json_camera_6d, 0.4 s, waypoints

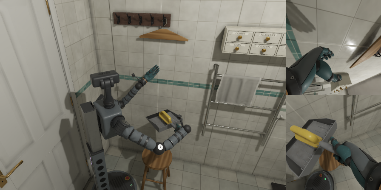R 238 303 1520, -68 42 60, 65 -3 76, 0, tips 64 96 80, 22 41 80, 5 38 65, -10 38 59, -24 37 54. L 111 -244 1662, 67 -60 -43, -26 35 -90, 75, tips 15 -2 125, 21 -92 125, 4 -92 125, -12 -92 122, -28 -94 107. Camera 1939, -1 -85 -52
{"right": {"position": [0.238, 0.303, 1.520], "rotation": [-0.337, -0.907, 0.252, 0.652, -0.032, 0.757], "gripper": 0.000, "thumb": [0.064, 0.096, 0.080], "index": [0.022, 0.041, 0.080], "middle": [0.005, 0.038, 0.065], "ring": [-0.010, 0.038, 0.059], "little": [-0.024, 0.037, 0.054]}, "left": {"position": [0.111, -0.244, 1.662], "rotation": [-0.691, -0.718, -0.080, -0.261, 0.351, -0.899], "gripper": 0.075, "thumb": [0.015, -0.002, 0.125], "index": [0.021, -0.092, 0.125], "middle": [0.004, -0.092, 0.125], "ring": [-0.012, -0.092, 0.122], "little": [-0.028, -0.094, 0.107]}}

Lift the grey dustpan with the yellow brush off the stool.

{"right": {"position": [0.237, 0.220, 1.468], "rotation": [-0.335, -0.912, 0.237, 0.651, -0.042, 0.758], "gripper": 0.000, "thumb": [0.064, 0.096, 0.081], "index": [0.022, 0.040, 0.075], "middle": [0.005, 0.041, 0.061], "ring": [-0.011, 0.037, 0.058], "little": [-0.024, 0.037, 0.055]}, "left": {"position": [0.110, -0.326, 1.612], "rotation": [-0.691, -0.718, -0.080, -0.261, 0.351, -0.899], "gripper": 0.076, "thumb": [0.015, -0.001, 0.124], "index": [0.021, -0.092, 0.125], "middle": [0.004, -0.092, 0.125], "ring": [-0.012, -0.092, 0.122], "little": [-0.027, -0.094, 0.107]}}
